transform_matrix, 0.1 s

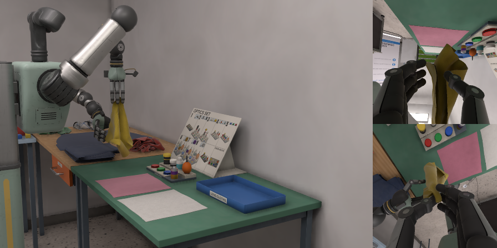R 390 16 350, 0 0 -100, -35 -94 0, 0, tips 0 -2 140, 23 11 147, 0 14 149, -23 11 146. L 368 79 176, -1 -91 -42, 100 -1 1, 36, tips 0 28 145, 23 -26 147, 0 -26 147, -23 -26 146. Base. Camera -323 -1808 566, 50 85 -17, 86 -51 0
right matrix: 0.939 -0.345 0.004 0.390 -0.345 -0.939 0.002 0.016 0.004 -0.003 -1.000 0.350; gripper: 0.000; thumb: 0.000 -0.002 0.140; index: 0.023 0.011 0.147; middle: 0.000 0.014 0.149; ring: -0.023 0.011 0.146
left matrix: 0.011 1.000 -0.007 0.368 0.423 -0.011 -0.906 0.079 -0.906 0.007 -0.423 0.176; gripper: 0.036; thumb: 0.000 0.028 0.145; index: 0.023 -0.026 0.147; middle: 0.000 -0.026 0.147; ring: -0.023 -0.026 0.146
base: 0.000 0.000 0.000

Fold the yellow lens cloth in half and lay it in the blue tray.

right matrix: 0.939 -0.345 0.004 0.390 -0.345 -0.939 0.002 0.017 0.004 -0.003 -1.000 0.350; thumb: 0.000 0.002 0.139; middle: 0.000 0.002 0.145; ring: -0.023 0.010 0.147
left gripper: 0.018; thumb: 0.000 0.016 0.145; index: 0.023 -0.021 0.148; middle: 0.000 -0.017 0.146; ring: -0.023 -0.021 0.147
